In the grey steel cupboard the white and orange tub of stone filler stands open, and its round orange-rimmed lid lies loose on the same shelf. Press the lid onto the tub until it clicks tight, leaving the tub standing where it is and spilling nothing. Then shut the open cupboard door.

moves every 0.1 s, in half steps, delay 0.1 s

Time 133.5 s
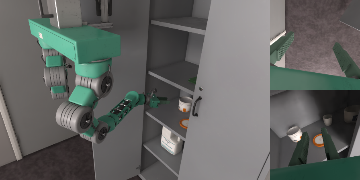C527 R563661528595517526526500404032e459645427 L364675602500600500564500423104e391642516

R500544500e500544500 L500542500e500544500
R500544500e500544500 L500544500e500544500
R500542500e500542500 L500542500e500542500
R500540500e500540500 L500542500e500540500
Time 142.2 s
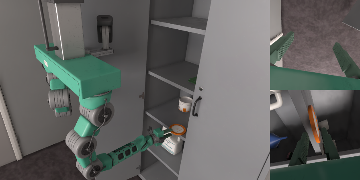C527 R574713519586500550500400500032e452693424 L364704602500600500564500423104e391672516

hold
hold
R500500500500500500468
hold
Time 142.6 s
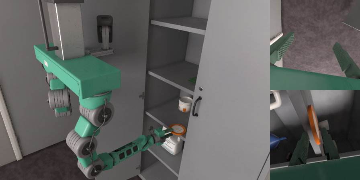C527 R574714520586500550500400500032e452693424 L364704602500600500564500423104e391672516

hold
hold
hold
hold
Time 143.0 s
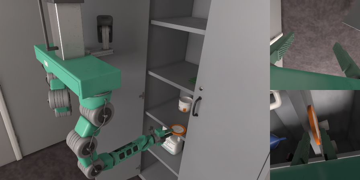C527 R574714520586500550500400500018e452693424 L364704602500600500564500423104e391672516

hold
hold
hold
hold
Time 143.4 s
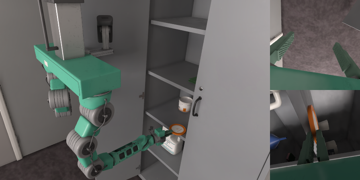C527 R574713520586500550500400500009e452693424 L364704602500600500564500423104e391672516

hold
hold
R500478500
R501456504
R506442519500494500500
